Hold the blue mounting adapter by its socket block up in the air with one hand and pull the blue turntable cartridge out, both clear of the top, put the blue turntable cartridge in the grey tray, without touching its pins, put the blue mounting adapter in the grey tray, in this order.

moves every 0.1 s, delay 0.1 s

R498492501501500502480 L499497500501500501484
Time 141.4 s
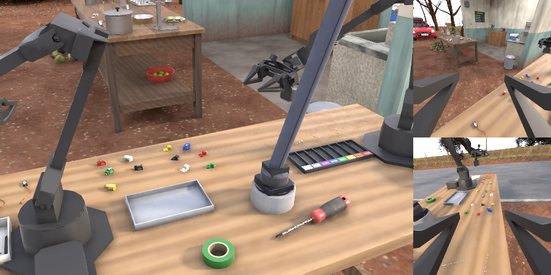C529 R531604510420532449449508586066 L393583440529525592595502469066

R495494500502499501500 L504499502499502502500
R490496499504496500500 L512502504497504504500
R482500497508492498500 L526507508494508507500
R474504495511488497500 L540511512490512509500
R469507493513485495500 L550514515488514511500
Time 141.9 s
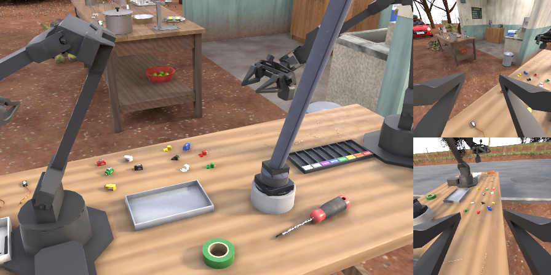C529 R529606510423537447445505584059 L397584441532530590593505465050

R467509493514483494500 L555516516487516512500
R465510493515482494500 L557518517486516513500
R464511493516482494500 L559519518486517513500
R463510492516482494500 L560519517486517513500
R463510492516481494500 L561518515487517512500
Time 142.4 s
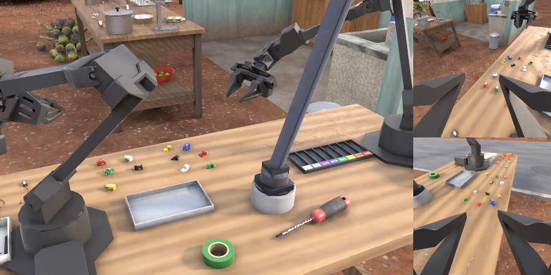C529 R515613508443556440427498568046 L422593449545556570581508442050

R463509492516481494500 L560516515487517513500
R463509494516481494500 L559514516488517513500
R464508494516481494500 L558512518489518514500
R464507492516481494500 L556509520490518514500
R465507491515482495500 L554509520491517513500
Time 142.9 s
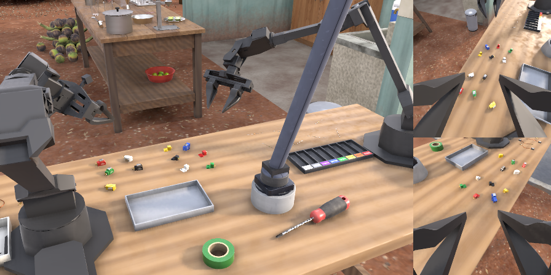C529 R502621506466574442411496546046 L445601454548576544564504423050

R465507490514483495500 L552509520491516512500
R467509491512486497500 L545508518493513510500
R469512491509490498500 L535505516495510508500
R473512490506494500500 L523500512497507505500
R477510490
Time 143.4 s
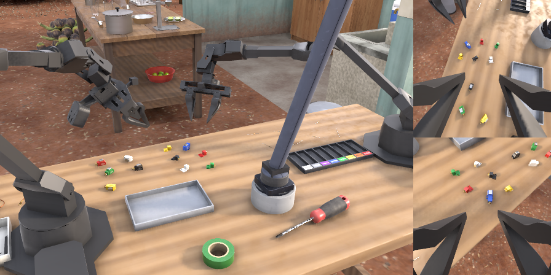C529 R492628503482583448405498530046 L461606458544586526550501413050

R482504492 L506494507
hold
L503494505502500499500
hold
hold
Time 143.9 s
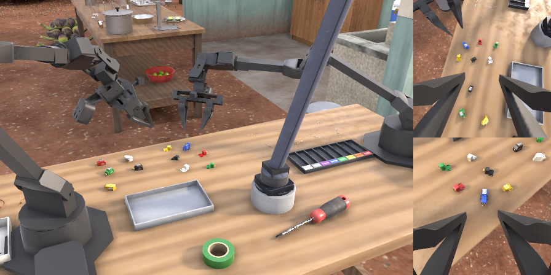C529 R487633501483584449404498529046 L462606459543587524548501412050

hold
hold
R494486493500503503484
R492484487500506503500
R491486481499508503500
R489483478499507504500
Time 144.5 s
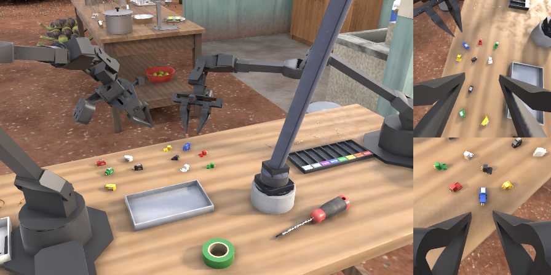C529 R487636500482585450406500533030 L462606460543587524548501412050

R491487480499505504500
R493495486
R495497492500501503500
R495495495
hold
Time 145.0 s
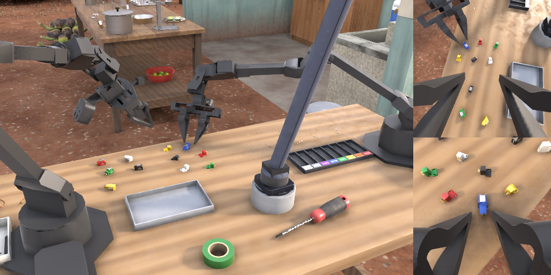C529 R485640495480584450408501538030 L462606460543587524548501412050

hold
R497490495
hold
hold
hold
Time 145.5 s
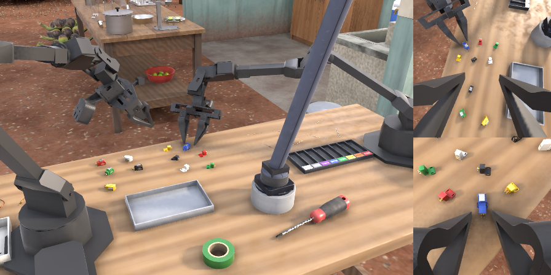C529 R485641494479584450408500539030 L462606460543587524548501412050

hold
R495485495
R494483495500499502470
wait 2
R495487496500500503500
hold
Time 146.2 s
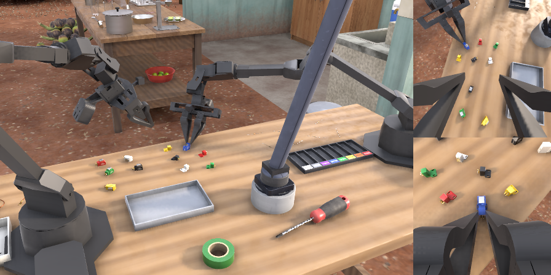C529 R485640494480584450408501538010 L462606460543587524548501412050

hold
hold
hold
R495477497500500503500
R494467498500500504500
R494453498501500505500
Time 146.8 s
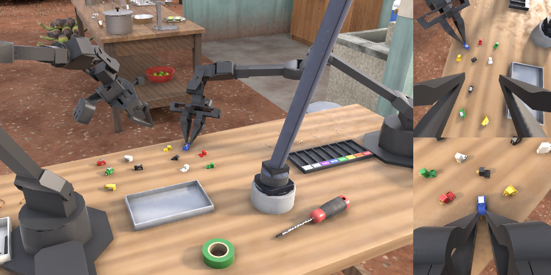C529 R485639494480584450408501539009 L462606460543587524548501412050

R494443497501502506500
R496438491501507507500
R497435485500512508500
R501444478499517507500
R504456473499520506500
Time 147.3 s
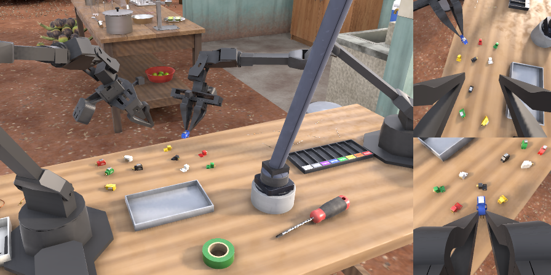C529 R485627492473584453413500549010 L462606460543587524548501412050

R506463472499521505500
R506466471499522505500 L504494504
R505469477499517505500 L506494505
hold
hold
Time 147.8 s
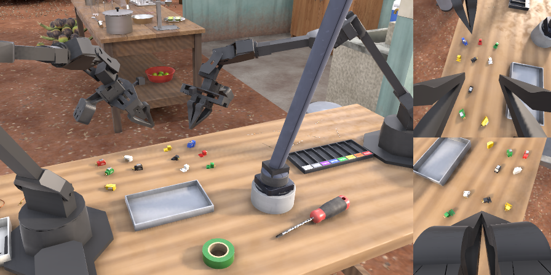C529 R488622483461583460428500570000 L463606460543587524548501412050

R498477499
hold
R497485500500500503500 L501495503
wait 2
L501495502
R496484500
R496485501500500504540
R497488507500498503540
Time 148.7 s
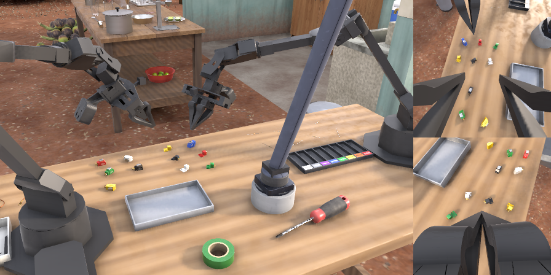C529 R488622482461583460429501571000 L463606460543587524548501412050

R498493515500495503540
R499498527500492502533
R500503539500490502500
R500505544500490502500
R501505543500490501500
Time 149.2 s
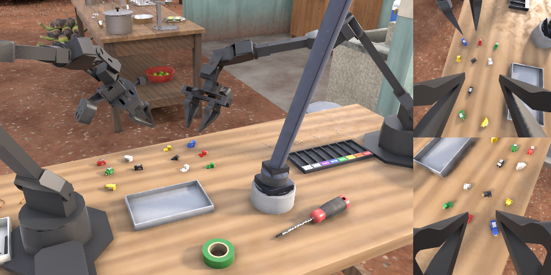C529 R490626491467584456421501561046 L463606460543587524548501412050

R500503535499491501500
R500500526499492502500
R498496516
hold
hold
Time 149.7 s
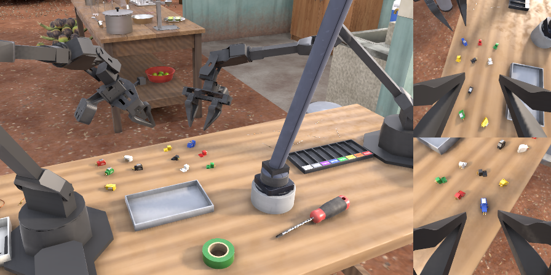C529 R491631500472584453416503554046 L463606460543587524548501412050

hold
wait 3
R493494499501499503484
R492501496501499504500
R490509494502498504500
R490512490
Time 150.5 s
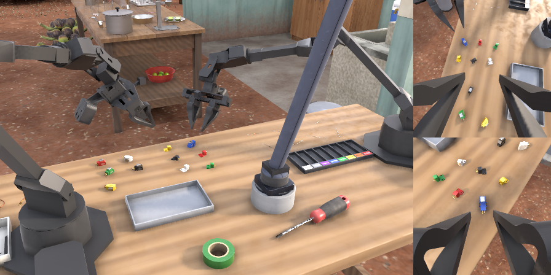C529 R490634501472584453415501553030 L463606460543587524548501412050

R491513488501498503500
R492509488501498503500
R494503491
hold
hold
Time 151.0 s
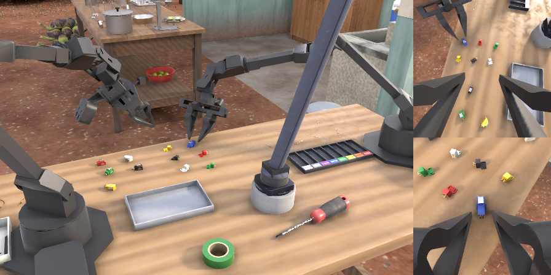C529 R489640498472584454415500552030 L463606460543587524548501412050

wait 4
R498495497
R498496497500499502470
R498496497
R498495497
hold
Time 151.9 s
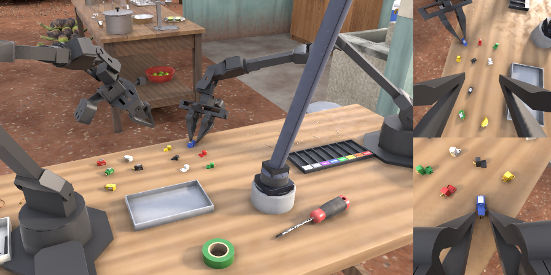C529 R489641498472584454414500552010 L463606460543587524548501412050

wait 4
R496484498500500503500
R495474499500500504500
R494460500
R493446498501502505500
R491435492501506507500
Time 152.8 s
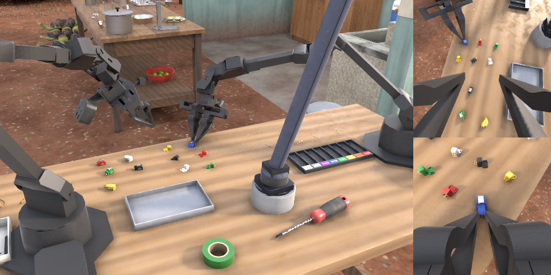C529 R489640498473584453414501552010 L463606460543587524548501412050

R491433483501511508500
R494442472501516507500
R496454464500519506500 L502495503
R497460460500520506500 L509495507
R498462460499521507500 L518496511501500499500
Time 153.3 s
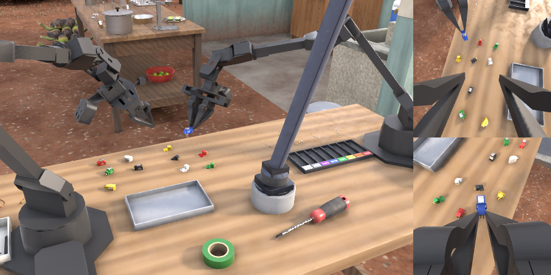C529 R488625489461583461429499570010 L463607460543587524548501412050

R499463462499521507500 L528496515
R499464464500521506500 L533496518
R498466467500520506500 L535496519502500498500
R498467471500517506500 L534496520
R499469476500513507500 L530496518
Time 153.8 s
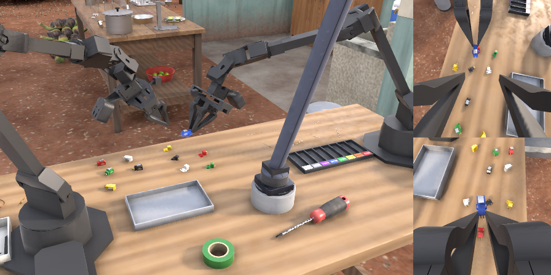C529 R488620476450582474453499588010 L474608465543587523548500412050

R500471483500510506500 L525496516
R499473490 L518495512
hold
hold
hold
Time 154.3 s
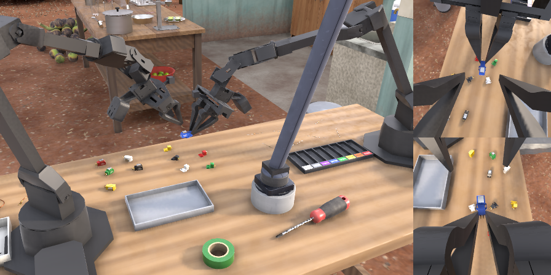C529 R489619472447582479461498592010 L479609468543587523548500412050

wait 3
L506500506503501499480
L507508507504502499500
L509517506504504499500
L508522503504504499500
L508522502503504499500
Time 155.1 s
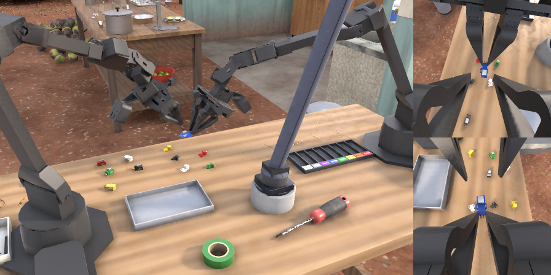C529 R489619472447582479461498592010 L481613470544586525546502411030

L507518502
L505511501502502500500
hold
L503500500
hold
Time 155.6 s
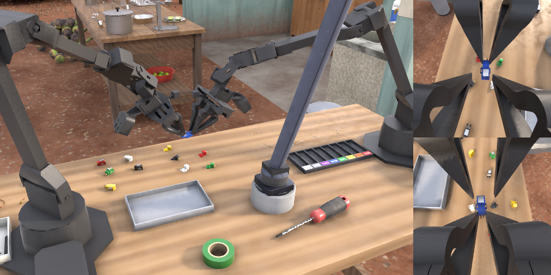C529 R489619472447582479461498592010 L482619470544586525544504410030

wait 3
L505499499
L506500497501501499470
L506500497
L505500498
hold
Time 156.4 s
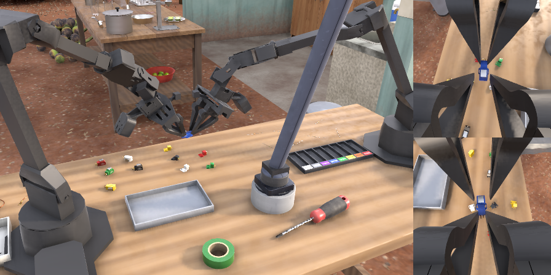C529 R489619472447582479461498592010 L483620470544586525543504410019

hold
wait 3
L499496499
L495494497
L492493495502501499500
L488493494
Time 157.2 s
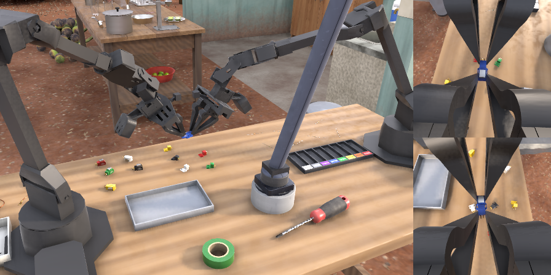C529 R489619471447582479461498592010 L483620469545586525543504410011

L486493495
L484494496
L483493497
L485491496
L489491498
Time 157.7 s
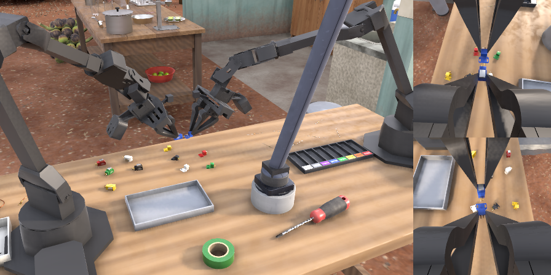C529 R489619471447582479460498592010 L477619466545586525542504409011

hold
hold
hold
L499495497501504499500
L498497491501508499500
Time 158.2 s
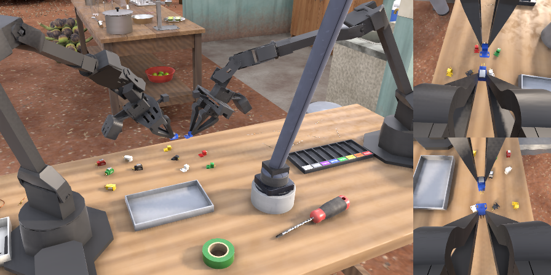C529 R489619471447582479460498592010 L476619465545586524541504409011

L498498483501514499500
L499499476501518499500
R497478500500498505500 L499500471500521498500
R496478497500493506500 L498502468500523498500
R494479492500487507500 L498502467500523498500
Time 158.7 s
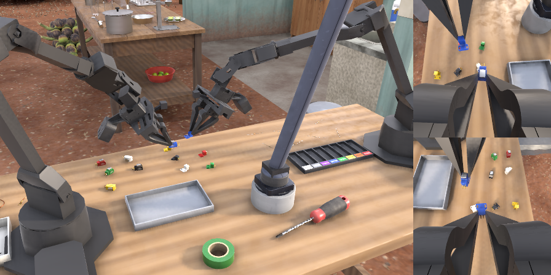C529 R489619471447582478459498591010 L476621457549586513519504402011

R493481489500483508500 L498503467500523499500
R491484486500481508500 L499503467500524499500
R491490485500480507500 L500504467500524499500
R491491484499479507500 L501505466500525499500
R491491484499479507500 L501505466499525499500
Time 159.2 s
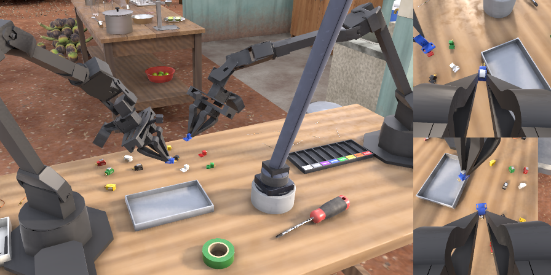C529 R488618464450579464434493575010 L474624442550586493482502402011

R491490484499479507500 L501504466499525499500
R491490484500478506500 L501506467499524499500
R491490483500478506500 L502513469500520499500
R491490483500478507500 L503520473500515499500
R491490484500479507500 L504524479
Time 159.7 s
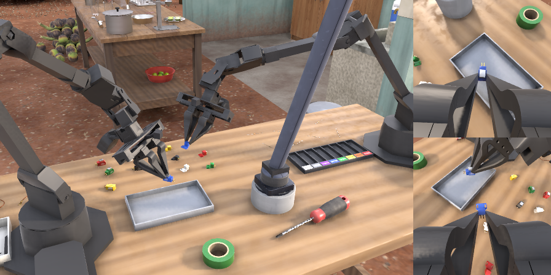C529 R487619457459577451416489553010 L474628431546586478455502411011

R492489485500481506500 L504522486
R493488487499485505500 L503515492
R494488490499489505500 L502508496500501500500
R495487493
R496486495499496504500
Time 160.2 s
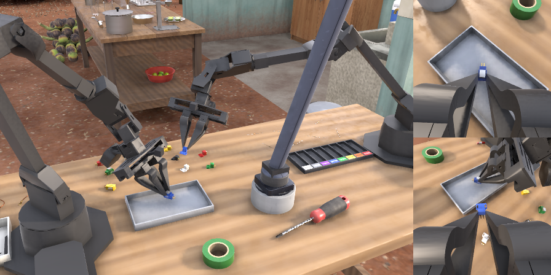C529 R485621453468576443407485532010 L475635426545586476451501413011

hold
R496486497
hold
hold
L501505499
L501510498
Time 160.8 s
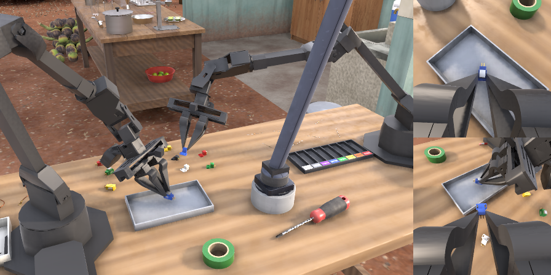C529 R485621452469576443406485531010 L475635426545586476451501413011

L500514497
L500514497
hold
hold
hold
